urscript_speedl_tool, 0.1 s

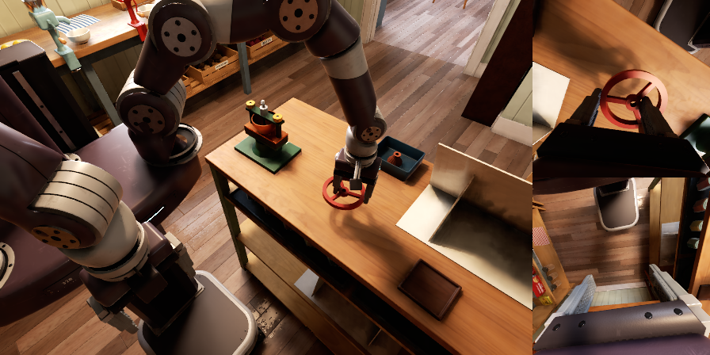R -191 428 160, 0 100 0, 66 0 75, 94. L 178 604 473, 1 100 0, -89 1 46, 68. Base. Camera 693, -5 75 66, 100 7 0

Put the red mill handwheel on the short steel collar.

speedl(in_tool([0.000, 0.000, 0.000, 0.00, 0.00, 0.00]), a=5) # right
rq_move(0) # right
speedl(in_tool([-0.104, 0.176, -0.123, 0.00, 0.00, -0.45]), a=5) # left
rq_move(98) # left
set_base([0.000, 0.000, 0.00])
